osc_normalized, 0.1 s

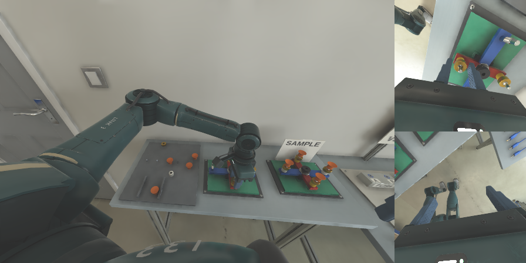R 331 -279 258, 0 0 -100, 0 -100 0, 110. L 420 27 67, 0 0 -100, 86 50 0, 36. Base. Camera 108 36 506, 72 33 -61, 42 -91 0

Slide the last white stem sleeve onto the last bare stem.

[0.000, 0.000, 0.000, 0.000, 0.000, 0.000, -1.00, -0.003, 0.006, 0.034, -0.001, 0.000, 0.020, 0.35, 0.000, 0.000, 0.000]
